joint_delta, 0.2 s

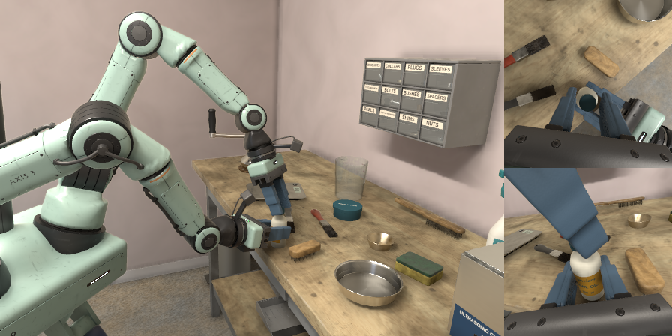R joints -49 68 -5 93 164 45 -8, 344 372 44, 46 86 -24, 88 -47 0, 37. L joints -37 8 -66 114 14 28 133, 346 372 103, 37 -2 -93, -8 -100 -1, 36. Torso joints 274. Camera 642 -425 467, -40 86 -30, 91 42 0

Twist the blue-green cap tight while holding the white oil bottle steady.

R500500500500500499500495 L521577504421479625502500
